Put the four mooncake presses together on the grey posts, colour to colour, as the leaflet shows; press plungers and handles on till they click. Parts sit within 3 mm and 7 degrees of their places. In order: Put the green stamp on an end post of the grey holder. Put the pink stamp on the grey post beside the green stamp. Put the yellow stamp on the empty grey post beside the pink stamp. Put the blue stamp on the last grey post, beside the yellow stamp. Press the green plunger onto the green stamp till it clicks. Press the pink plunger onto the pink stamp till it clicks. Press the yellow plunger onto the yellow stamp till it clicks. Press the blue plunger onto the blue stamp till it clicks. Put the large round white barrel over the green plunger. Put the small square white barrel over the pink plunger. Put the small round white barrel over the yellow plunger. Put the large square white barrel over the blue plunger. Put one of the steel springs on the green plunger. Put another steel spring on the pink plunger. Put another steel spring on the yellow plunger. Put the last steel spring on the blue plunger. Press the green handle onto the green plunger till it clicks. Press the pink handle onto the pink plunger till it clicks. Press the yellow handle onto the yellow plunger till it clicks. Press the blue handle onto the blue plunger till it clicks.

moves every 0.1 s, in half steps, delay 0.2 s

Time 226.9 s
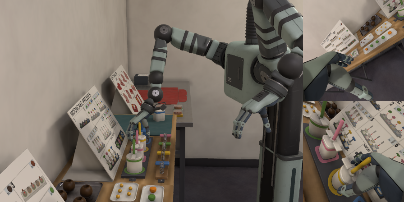C515 R484642623508597478407499463064t512501605i520577606m506578606r492535551e514539683 L567587490499600500597500524080t513510603i518411604m503411605r489410602e586497539

R503488503
R501472504r500500502
R503452513500494500500t500497500i500503500m500503500
R508438529500488500500
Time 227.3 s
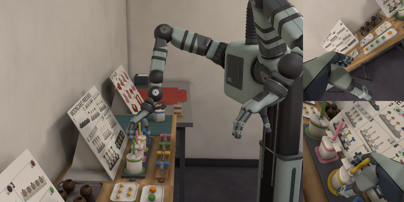C515 R484640623507597478407499463065t513500605i520578606m506578606r492534555e515537684 L567587490500600500597500524080t513510603i518411604m503411605r489410602e586497539

R511430551500480500500
R517434574500470500500
R520442587499464498500
R521448592499462498500
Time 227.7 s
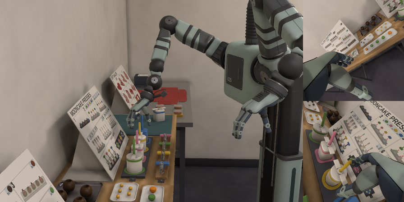C515 R486627633510597480413499450071t513497605i520580606m506581606r492534555e524527698 L567588490499600500597500524080t513510603i518411604m503411605r489410602e586497539

R521456592499460498500e567496585
R522466590500460500500
R521480592502460499500
R521496592502460499500
